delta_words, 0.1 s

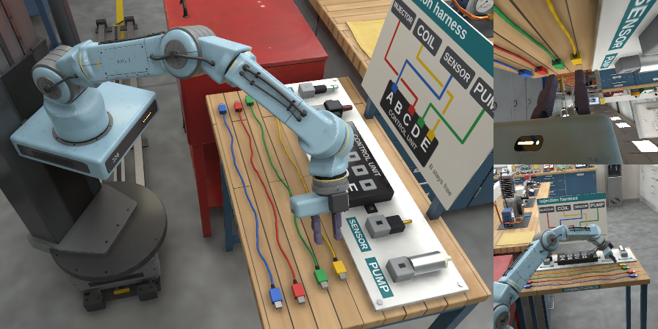R 175 685 452, 14 83 -54, 97 0 25, 28. Base. Camera 744, 0 73 68, 100 -1 0

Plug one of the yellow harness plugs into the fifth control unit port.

R right 15 down 13 near 5 cw 1 B500500500
